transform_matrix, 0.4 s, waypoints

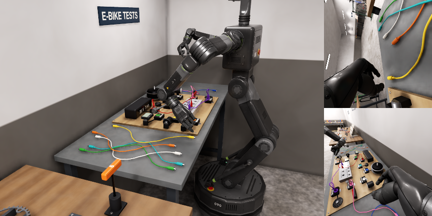R 460 -188 1114, -46 34 -82, 60 80 0, 10, tips 15 29 124, 15 65 126, 7 43 74, -10 40 66, -21 39 59. L 85 552 875, -48 -38 -79, 63 -77 0, 10, tips 15 -29 125, 15 -64 126, 6 -44 74, -10 -40 66, -21 -39 60. Base. Camera -367 1609 1421, 47 -81 -35, -87 -50 -2
right matrix: -0.656 0.597 -0.462 0.460 0.490 0.802 0.341 -0.188 0.574 -0.003 -0.819 1.114; gripper: 0.010; thumb: 0.015 0.029 0.124; index: 0.015 0.065 0.126; middle: 0.007 0.043 0.074; ring: -0.010 0.040 0.066; little: -0.021 0.039 0.059
left matrix: 0.612 0.632 -0.476 0.085 0.502 -0.775 -0.384 0.552 -0.612 -0.004 -0.791 0.875; gripper: 0.010; thumb: 0.015 -0.029 0.125; index: 0.015 -0.064 0.126; middle: 0.006 -0.044 0.074; ring: -0.010 -0.040 0.066; little: -0.021 -0.039 0.060
base: 0.000 0.000 0.000

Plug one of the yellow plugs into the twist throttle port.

right matrix: -0.655 0.597 -0.463 0.460 0.490 0.802 0.341 -0.188 0.575 -0.004 -0.818 1.114; thumb: 0.015 0.030 0.124; middle: 0.007 0.043 0.073
left matrix: 0.426 0.641 -0.639 0.088 0.379 -0.767 -0.517 0.553 -0.822 -0.022 -0.569 0.831; little: -0.021 -0.039 0.059
